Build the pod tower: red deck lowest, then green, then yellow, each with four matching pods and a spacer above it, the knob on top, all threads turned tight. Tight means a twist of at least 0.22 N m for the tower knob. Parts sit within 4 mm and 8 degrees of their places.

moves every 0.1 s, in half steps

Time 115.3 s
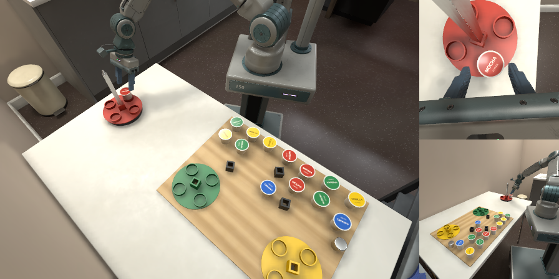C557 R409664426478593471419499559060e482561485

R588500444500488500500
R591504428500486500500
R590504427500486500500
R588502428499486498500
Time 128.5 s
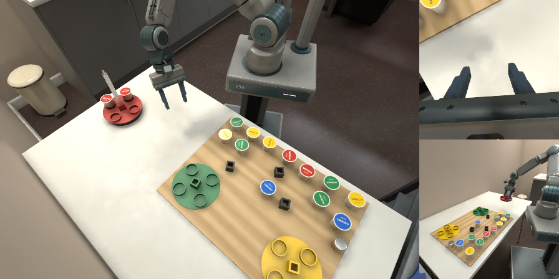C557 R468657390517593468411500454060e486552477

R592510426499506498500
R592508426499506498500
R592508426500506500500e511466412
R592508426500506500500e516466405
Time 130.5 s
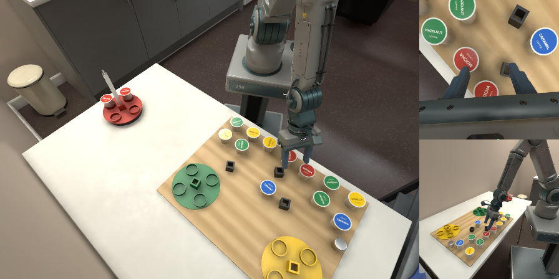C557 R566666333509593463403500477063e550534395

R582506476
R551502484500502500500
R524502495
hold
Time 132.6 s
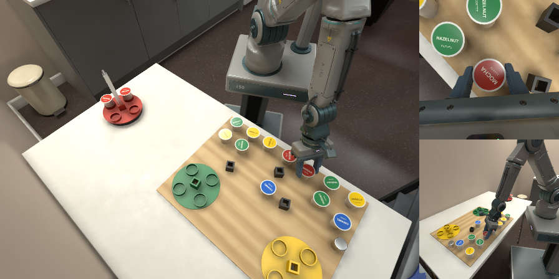C557 R575676330508593464402500478049e565542386

R498456501
R484430505500504500500
R462418509500510500500
R430434518500518500500
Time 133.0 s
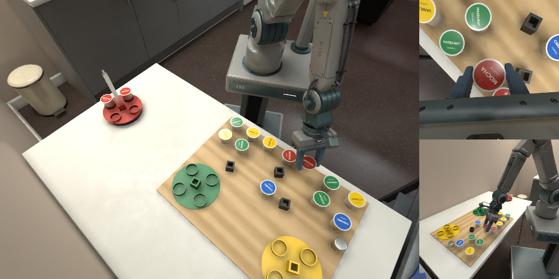C557 R571662331507593463402500482049e560534396

R403462524500524500500
R386486529500528500500
R382496529500530500500
R383502531500530500500
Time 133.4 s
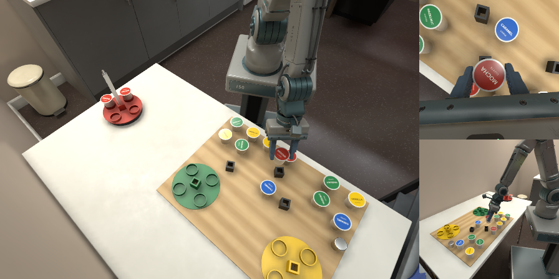C557 R548659337499593462400500502049e550529403

R382504529500530500500
R383506531500530500500
R383506531501530502500
R385506534501530502500
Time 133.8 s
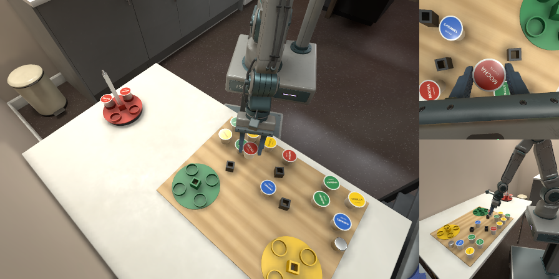C557 R527660343493593463402500520049e541529405

R385504537500530500500
R386504541500530500500
R388506545500530500500
R391506548501530502500
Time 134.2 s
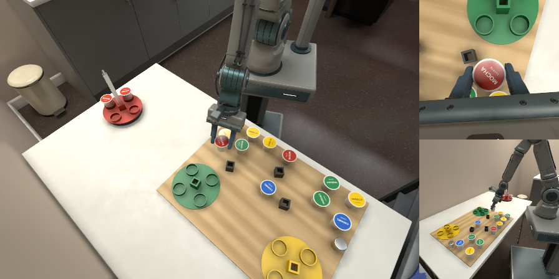C557 R502662352484593466410500543049e530529408

R390506553501530502500
R392504557500530500500
R395506560500530500500
R396504561500530500500
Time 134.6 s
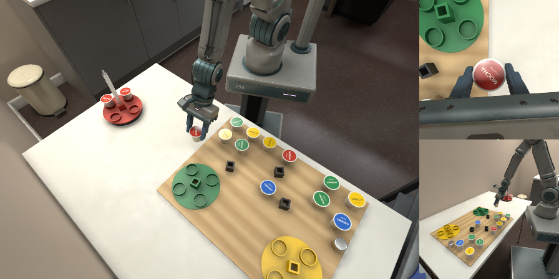C557 R480663364478593471421500561049e520530413

R399506562501530502500
R398506565500530500500
R400506566498530501500
R398504567498530501500
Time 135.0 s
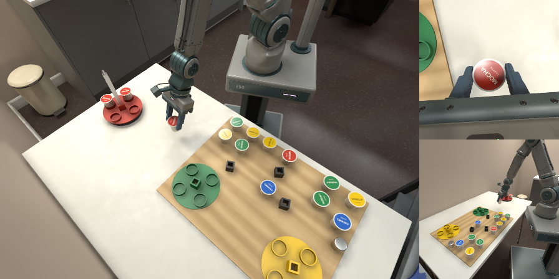C557 R460664377472593475435500576049e510533418

R400504566501530502500
R400504566501530502500
R400506566500530500500
R400506566500530500500
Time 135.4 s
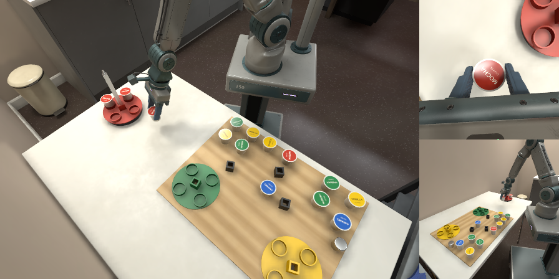C557 R442665389468593481450500587049e501536423

R401506565500530500500
R403504564500530500500e456526521
R406504564500528500500e457528523
R421504552501524502500e465524514
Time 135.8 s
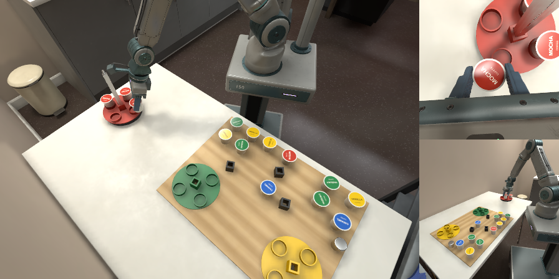C557 R422666402465593488469500595049e492541428

R447504535501516502500e476518505
R473500518501508502500
hold
hold
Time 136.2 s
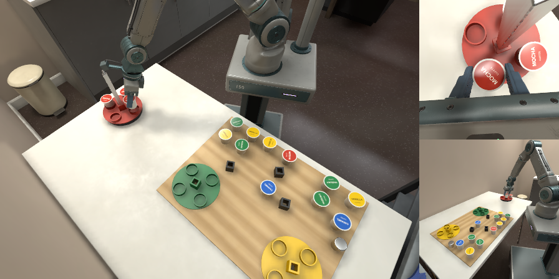C557 R415666407464593492477500597049e489544428

hold
hold
R500514500
R502530499499500498500
R502536499
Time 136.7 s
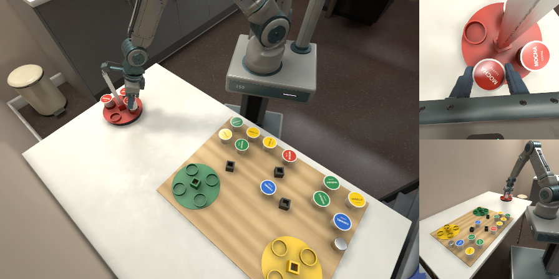C557 R415669407464593491476500597049e488545428

R500530500
R500518500
hold
hold
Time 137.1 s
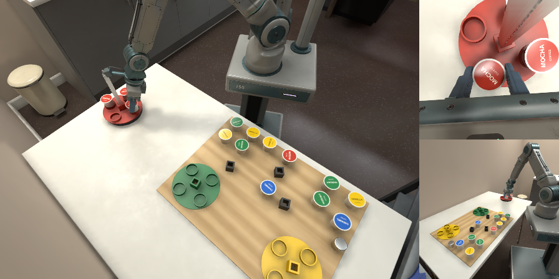C557 R415673407464593491476500597049e485548427

R500500500500500500511
hold
hold
hold
R500496500
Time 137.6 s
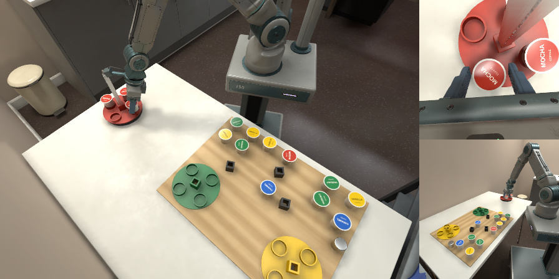C557 R415673407464593491476500597060e485548427

R500480500
R504462499
R525450493
R550452483
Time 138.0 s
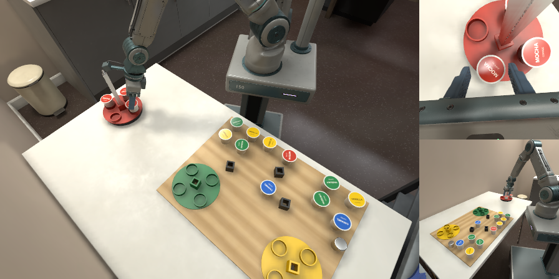C557 R418666406464593491476500597060e489544428

R577470466
R593490454
R599504445
R598504443500498500500
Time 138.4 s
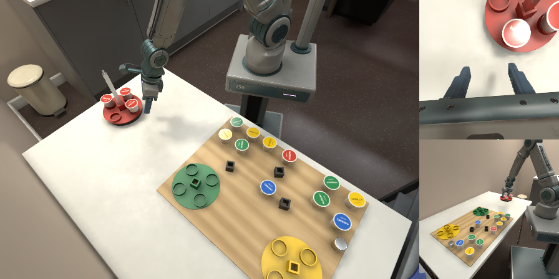C557 R436663397464593491476500597060e502537420

R598504443
R599502442500498500500
R599504442502498499500
R597502442
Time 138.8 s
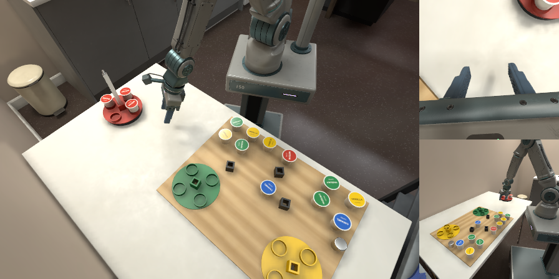C557 R456664385464593491475500597060e516534408

R597502442500498500500
R599502442500498500500
R599504442
R599504442500498500500
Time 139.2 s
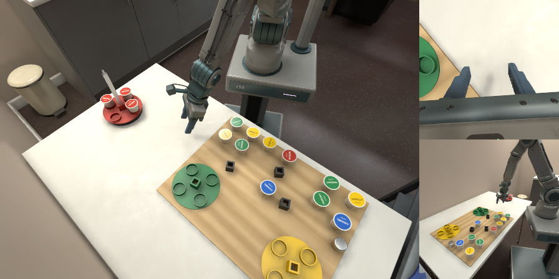C557 R476665374464593490474500597060e533533399

R601504444
R603502447500498500500
R604502451
R605502456500496500500
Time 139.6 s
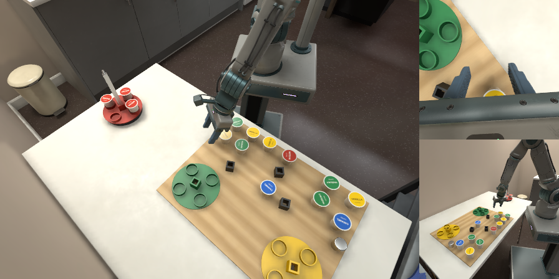C557 R496665363464593490474500596060e553535393

R607504459
R607502462
R609502465500498500500
R609502468
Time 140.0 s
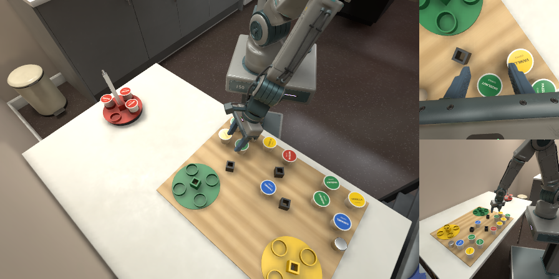C557 R518666356464593489472500596060e572537394

R609504472
R611504474500498500500e575514526
R612502475e570516530
R610502477e569518531
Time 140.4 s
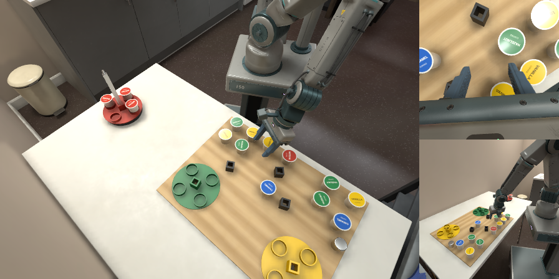C557 R538666351464593489471500596060e589541399

R609502475500498500500e567520529
R603504477e559520528
R582502483e544518522
R559502488e529512515
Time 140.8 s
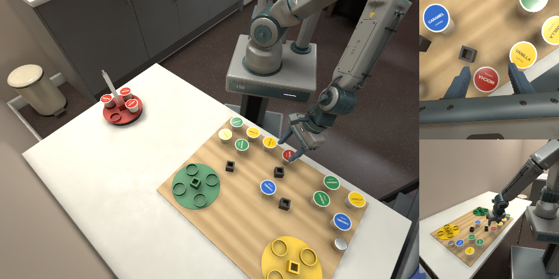C557 R559667346464593489470500595060e601545405

R531500494e513506508
Re504502502
R500500500
hold
hold
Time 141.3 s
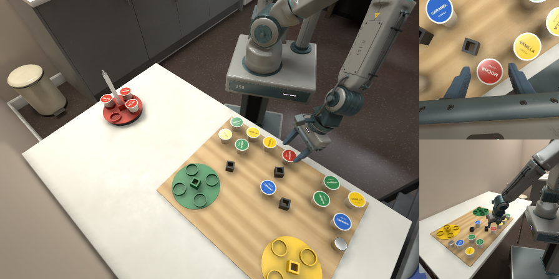C557 R562667345464593489470500595060e603546406

hold
R500512500
R500524500
R499534498500498500500
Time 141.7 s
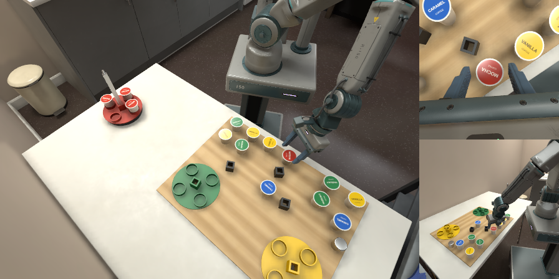C557 R562670345464593489470500595060e604547404

R498536501500498500497
R498536501
R500530500502500499497
R500516500
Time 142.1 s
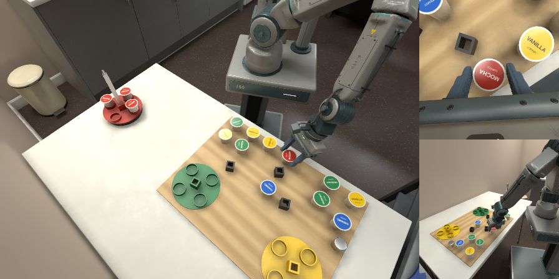C557 R562676345464593489469499595054e605551400

R500506500499500498497
hold
R500500500500500500497
hold
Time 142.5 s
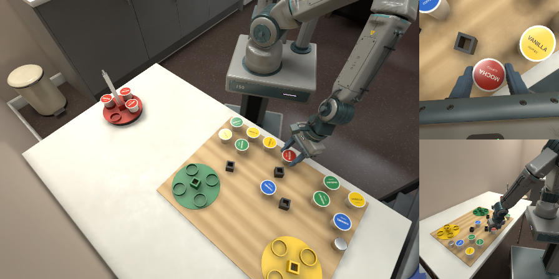C557 R562677345465593489469500595049e605551399

R500500500500500500497
R500496500
R500478500
R496458501
R486432505500504500500
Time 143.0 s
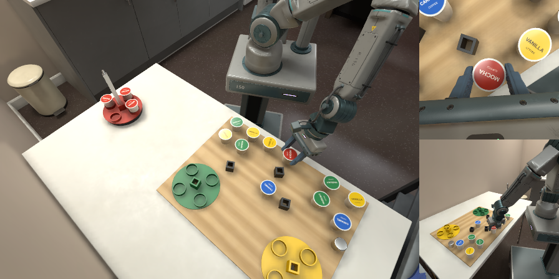C557 R562673345465593489469500595049e604549402

R466420511500508500500
R436434521500516500500
R407460530500524500500
R391484535501528502500
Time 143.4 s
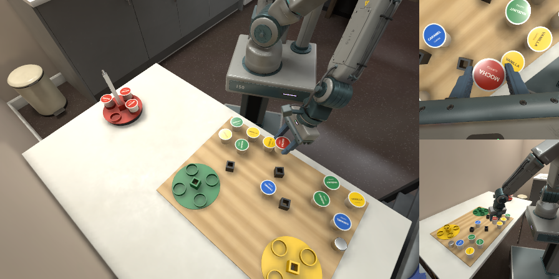C557 R550660349464593492479500598049e596540407

R388494535501528502500
R388502535500528500500
R388504535500530500500
R389506536500530500500
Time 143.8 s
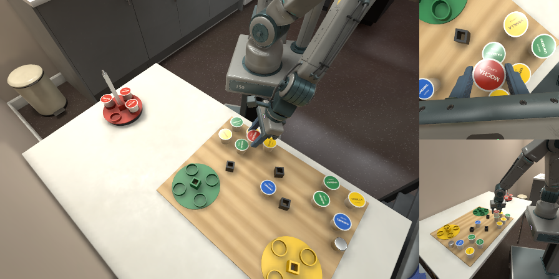C557 R530660356464593499497500600049e587539401

R389506536501528502500
R389506536500528500500
R389504536500528500500
R389504536500528500500
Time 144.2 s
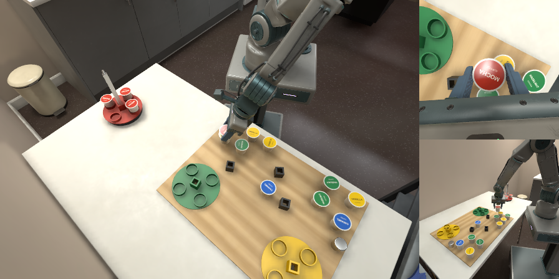C557 R505661364465593507520500598049e574540392

R389504536501528502500
R390506533500528503500
R391506535498528501500
R391504535500528500500
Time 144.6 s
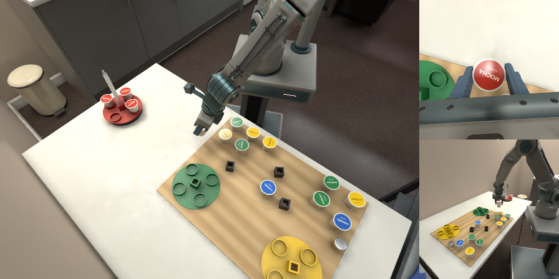C557 R483662371466593514539500592049e559543384

R389504536500528500500
R391506535500528500500
R391506535500528500500
R391504535500528500500
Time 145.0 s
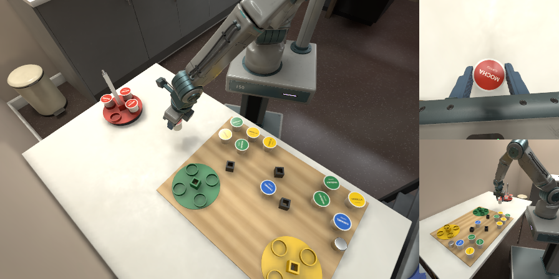C557 R464663378469593520554500584049e541548378

R391504535500528503500
R391506535500528503500
R391506535500528500500
R391506535500528500500
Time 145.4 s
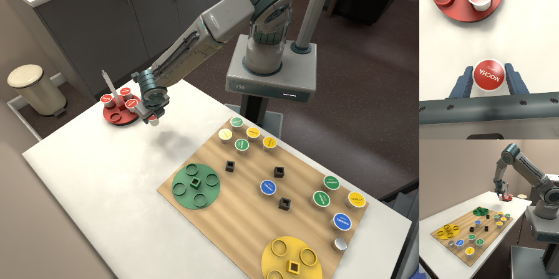C557 R439664386474593527572500570049e524557375

R391504535500528500500
R393506534500528500500
R391506535498528501500
R393506534498528501500
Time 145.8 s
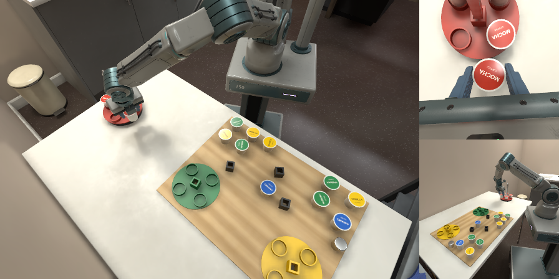C557 R416665393481593531584500554049e505568375

R397504533500526503500
R418504527501520502500
R443502518500514500500
R472500509
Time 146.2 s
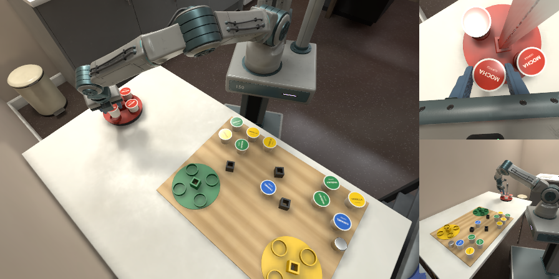C557 R399666399486593534591499540049e490580380

R490500503
hold
hold
hold
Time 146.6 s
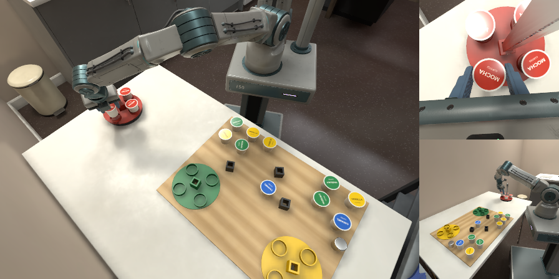C557 R398666399486593534592500540049e489581381

R500514500500500503500
R500528497
R502536499
R500530500
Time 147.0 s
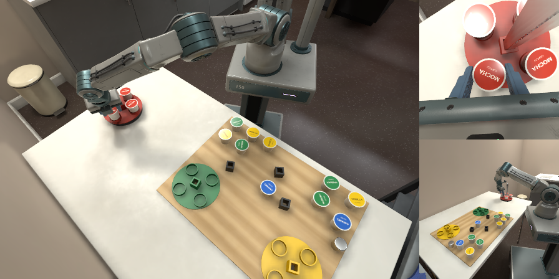C557 R398672399485593534592501540049e489583380

R500518500
hold
hold
hold
R501500502500500500511
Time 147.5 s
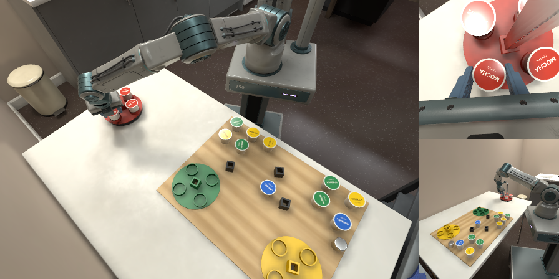C557 R398673399484593534592501540049e488584380

hold
hold
hold
R500496500
R500480500
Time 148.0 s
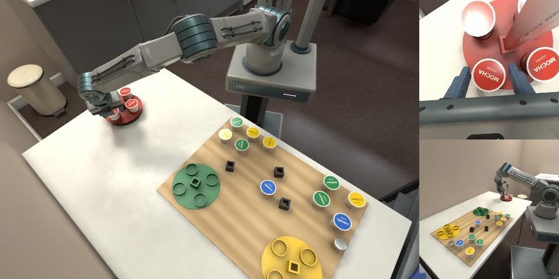C557 R398673399484593534592501540060e488584380

R502462496
R515444481
R537440462
R559454442
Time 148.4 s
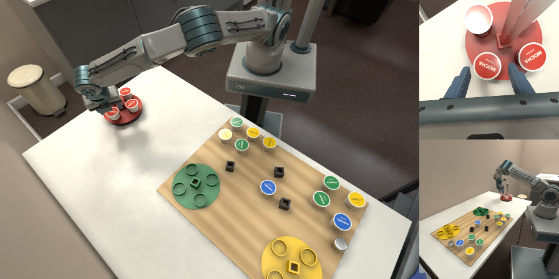C557 R401663395484593533592501540060e493578379

R575476433502496499500
R586492432503490500500e583476457
R592498440506486501497
R596500447507482502500
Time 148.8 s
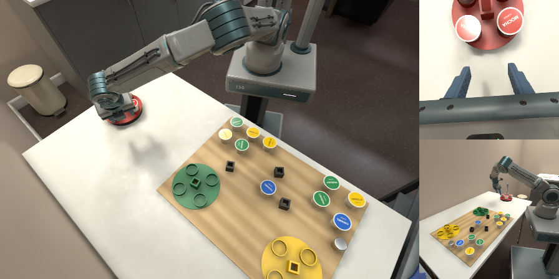C557 R415660383483593534590501544059e509572371

R597504452507480502500
R599506455506476505500
R600506457506476505500
R600504459508474504500
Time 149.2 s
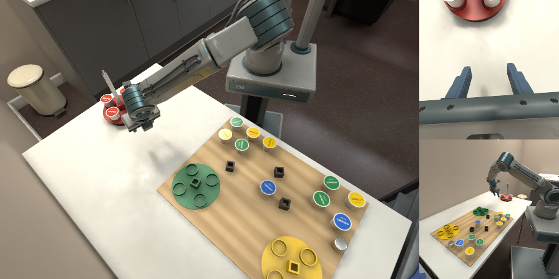C557 R438661373474590535581501559057e530566366

R600506459508474504497
R600508459506474505500
R600506459508474507500
R600506459508474507500
